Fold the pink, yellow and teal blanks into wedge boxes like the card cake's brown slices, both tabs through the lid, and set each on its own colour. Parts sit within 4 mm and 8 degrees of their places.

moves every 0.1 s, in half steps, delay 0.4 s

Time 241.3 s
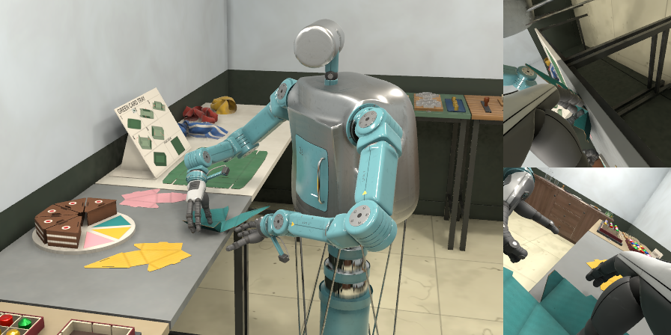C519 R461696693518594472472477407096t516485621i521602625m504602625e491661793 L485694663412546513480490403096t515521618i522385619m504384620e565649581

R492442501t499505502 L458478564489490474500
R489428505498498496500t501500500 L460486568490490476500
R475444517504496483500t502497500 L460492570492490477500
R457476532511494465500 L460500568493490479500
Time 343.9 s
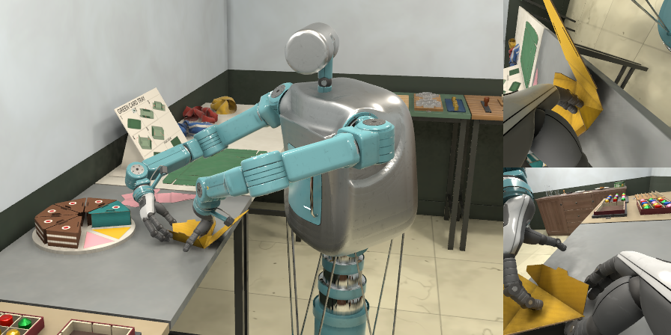C519 R439696681571568482471505404039t515518625i521572625m504573625e465648754 L456697661451587493480481404096t515521618i521385619m504385620e505619586

Rt501505499i500497500m500499500
Ri500497500m500498500 Li504500501
Rt500503500i500498500m500498500
R500502500
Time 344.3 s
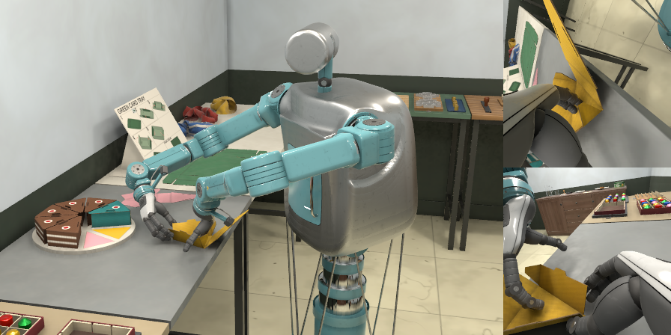C519 R439696681571567482471505404033t515522625i521570625m504570625e465648755 L456697661451587493480481404096t515521618i521385618m504385620e505619586

R502502499t500503500i500498500
Ri500497500m500498500
R504500498 Li503500501
R506500499
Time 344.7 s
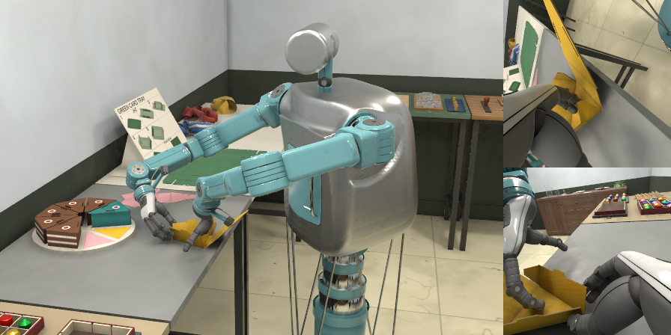C519 R439696681571568482471505404027t516526624i521567625m504568625e465648755 L456697661451587493480481404096t515521618i521385618m504385620e505619586

R512500497m500499500
R515500495
R518500497
R518500497
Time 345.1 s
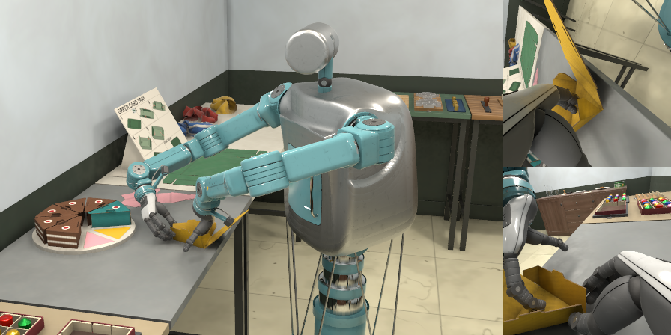C519 R440696681571568482471505404023t515528624i521565626m504566625e466649755 L456697661451587493480481404096t515521618i521385619m504385620e505619586

R516500497
R514502498t501500500 Li503500499
R510502498
R508502499t501500500
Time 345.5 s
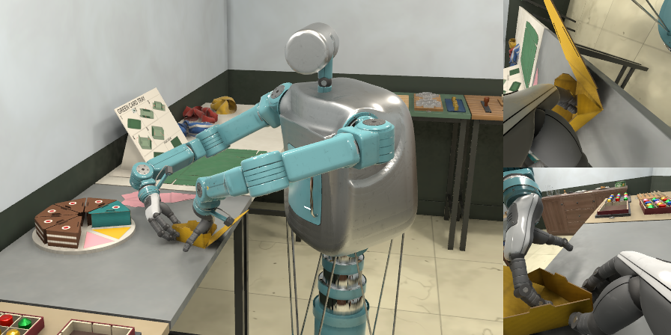C519 R443696680571568482471505404022t515528624i521564626m504566625e467649757 L456697661451587493480481404096t515521618i521385620m504385620e505619586

L499508498
hold
hold
R501500497t501503500m500499500 Li502503502
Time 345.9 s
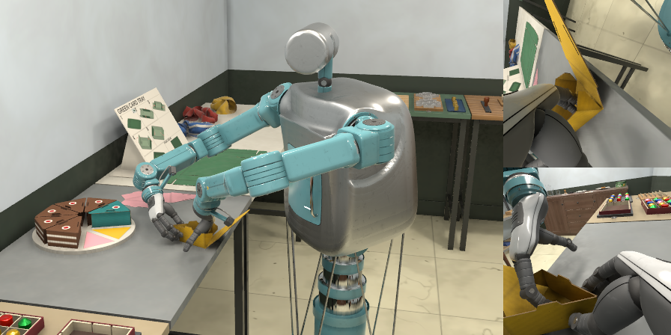C519 R446696680571568482471505404023t515527624i521565626m504566625e468649759 L456697661451587493480481404096t515521618i522384618m504385620e505619586

Rt502507499i500496499m500498500
R503500497t502511498i499493498m500497499 Li501504502
R503502497 Li501504502
Rt502511497i500492498m500497499 Li501504502
Ri500492498 Li501504502
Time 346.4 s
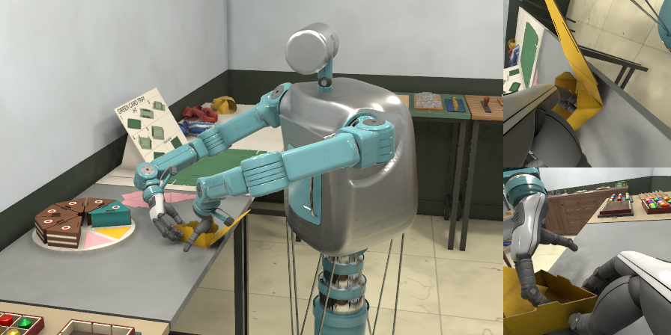C519 R446696680571567482471505404024t515527624i521565626m504565625e468649759 L456697661451587493480481404096t515521618i522383618m504385620e505619586

hold
hold
L504472500496498506500t500495503i500507504m500506503
L512436503498498510500t500490506i499512507m500512505
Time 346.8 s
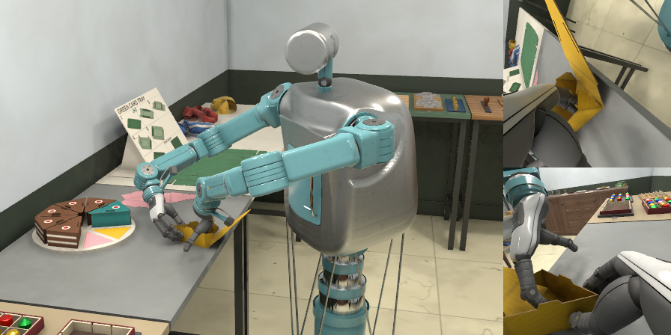C519 R446696679571568482471505404021t515528624i521565625m504563624e468649759 L457697661451587493480481404096t515522618i522384618m504385620e505619586

L522418499499498513500t500489505i499511505m500512504
R500500500 L530428485503500516500t500491504i499512503m500511502
L540460456507502521500t500489502i500509501m500510500
L552492434510504524500i500509500m500513500
L558508423514506527500t500493500i500511500m500513500
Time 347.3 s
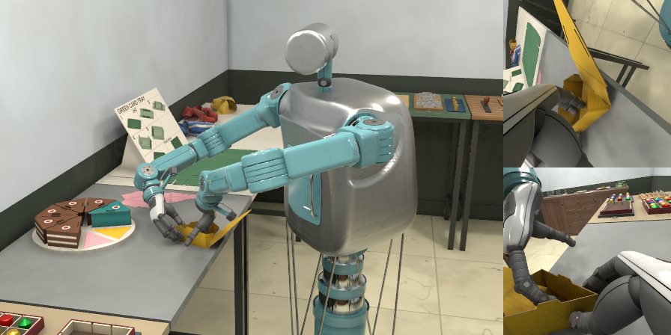C519 R447696679572567482471505404020t515529624i521565626m504562625e468650759 L458690661448585493481480404096t515518620i522390622m504390623e506615584

L557514425515506529500t500494500i500513501m500513501
L553538446516506532500t500490500i500514500m500512500
L546562469519504538500t500487500i500512500m500512500
L537572486517502539500t500488500i500511500m500512500e614622486
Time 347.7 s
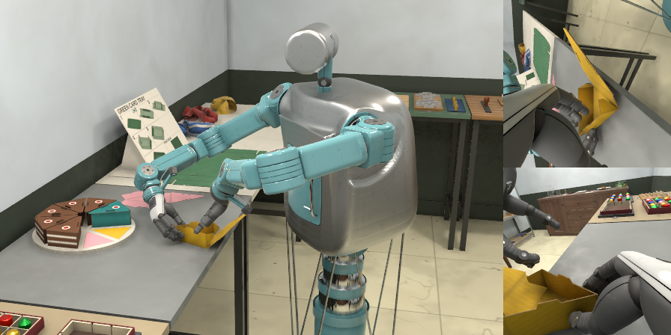C519 R447696679572567482471505404020t515529624i521565626m504562625e468650759 L466681654436577497483482403086t515505624i521404625m504404625e516614570

L533572495516502537500t500489500i500505500m500505500e605610507
L531568511514506533500t500489500i500505500m500505500
L532560530514508527500t500494500i500501500m500501500
L530542548511510519500t500495499i500506499m500504499
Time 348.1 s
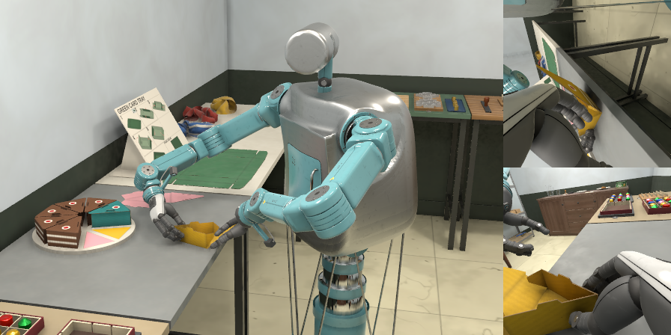C519 R447696679571567482471505404020t515529624i521565626m504562625e468650759 L476686643422562507482488402064t515497624i521418625m504418625e541633555

L524522561507512510500t501500500i500502500m500501500
L518508571504512505500t500499500i500501500
L517504573503512503500t501490499i500505499m500503500
L517504573503514503500t500499500i500499500m500500501
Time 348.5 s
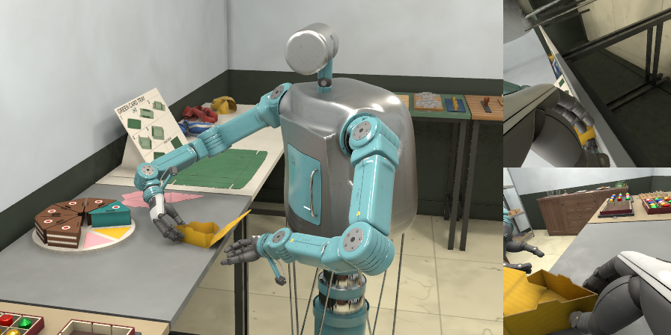C519 R447696679571568482471505404020t515529624i521565626m504562625e468650759 L483701645409538517481496402040t515482624i521427625m504427625e561655560

L518504571503514503500t500497500i500502500m500501500
L514502557503510503500t499502501i500497501m500498500
L509500531
L501500508500502500500m500499500
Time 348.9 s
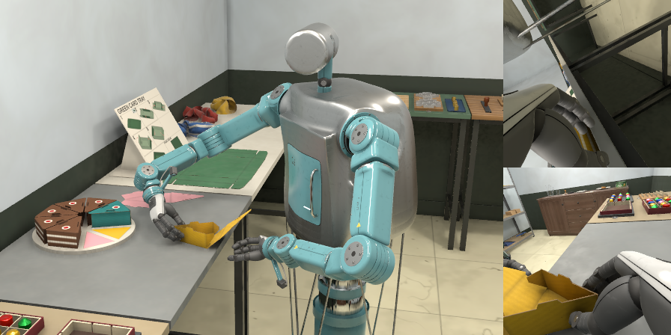C519 R447696679571567482471505404020t515529624i521565626m504562625e468650759 L487703658409532525473499404037t515481624i521429625m504429625e561664567

hold
hold
L498494501510496487500
L498488501518492477500
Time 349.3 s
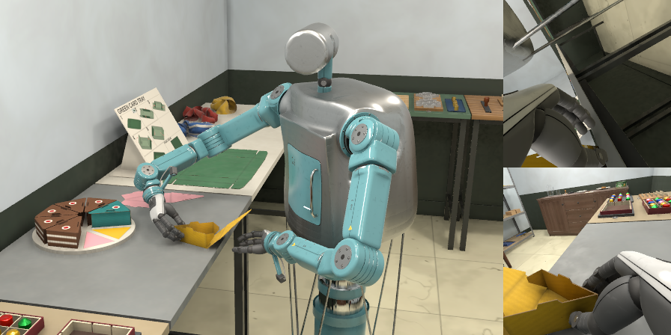C519 R447696679571567482471505404020t515529624i521565626m504562625e468650759 L490704672410529533466500406034t515478625i521429625m504429625e557668573

L496484502526490469500
L496482502528488464500
L494480502529486461500
L494482501532486462500
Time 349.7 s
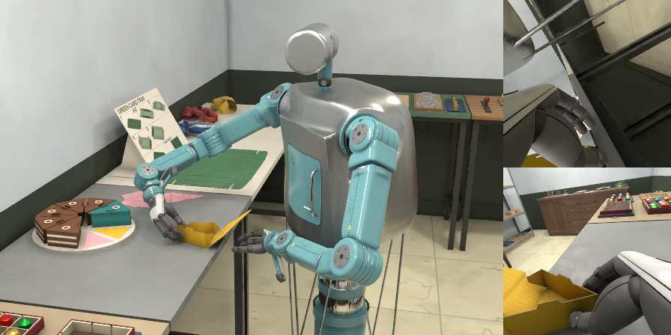C519 R447696679571567482471505404020t515529624i521565626m504562625e468650759 L490704672411530533465501406034t515478625i521429626m504429625e557668573

L494482501532486462500
L496482500530488463500
L496482502530488463500
L494482501530486463500
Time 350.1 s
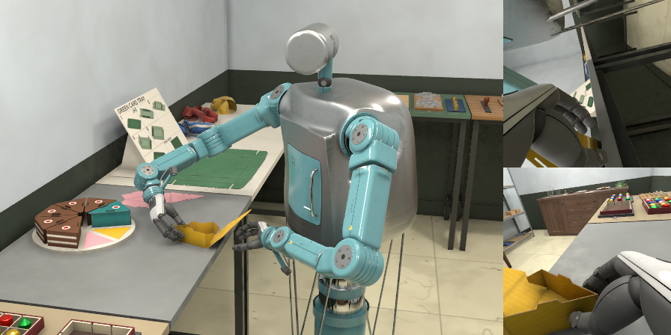C519 R447696679571567482471505404020t515529624i521565626m504562625e468650759 L489701672417544533477526406034t515478625i521429626m504429625e557668573

L494482501530486463500
L494484501530488463500
L493484499530488463500
L491484500530486463500
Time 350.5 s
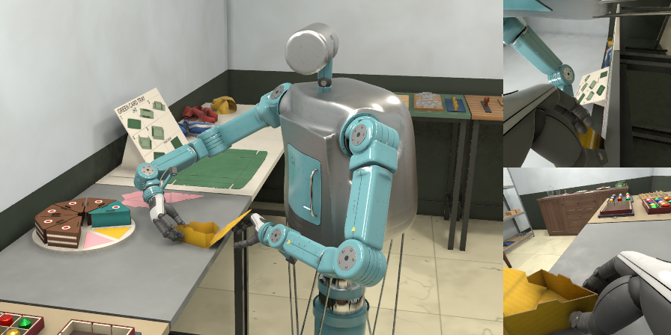C519 R447696679572567482471505404020t515529624i521565626m504562625e468650759 L488697672429559538499553415034t515478625i521429626m504429625e559669573

L484482503528486464500
L472482506522488466500
L460484509511492476500
L452488510501498487500
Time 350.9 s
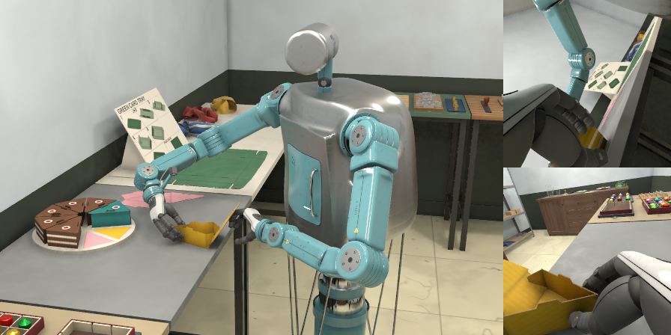C519 R447696679571567482471505404020t515529624i521565626m504562625e468650759 L487694673443568547524568430034t515478625i521429626m504429625e561670575

L450490511495500493500
L453492512493500494500
L456492510494500496500
L462494508495500498500
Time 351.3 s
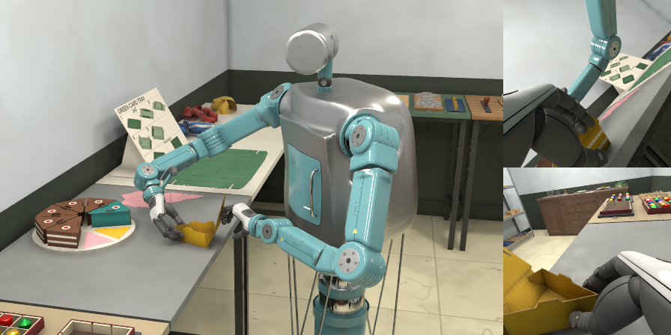C519 R446696679571567482471505404020t516529624i521565626m504562625e468650759 L484691674454571553544570444034t515478625i521429626m504429625e558672577

L471498504m499496502
L484500503497500499500m499496502
L492500501
Rt503509498 L492500501
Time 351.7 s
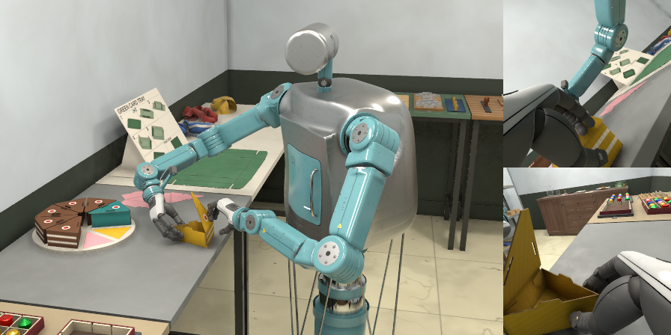C519 R446696679571568481471505404020t515529624i521565626m504563625e468650759 L473688676459575551548566442033t515478625i521429626m505432624e546669579

Lm500499500
hold
hold
Rt501505499i500496499m500499500 L503500501500496500500m501500500
